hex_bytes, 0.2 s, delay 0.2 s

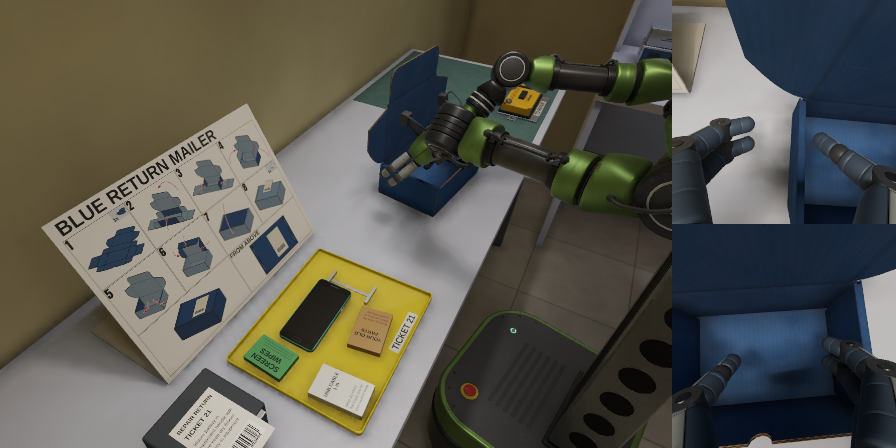R 260 592 937, -29 91 30, 61 -6 79, 89, tips 0 -57 146, 12 49 146, -12 49 148. L 140 568 824, -47 80 38, 62 -1 79, 60, tips 0 39 137, 12 -38 138, -12 -38 138. Base. Camera 667, 1 66 75, 100 -1 0

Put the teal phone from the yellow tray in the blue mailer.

8379E179280080080058A80080080080080080080080080080269879D806744807871800800800800800800800800800800800800
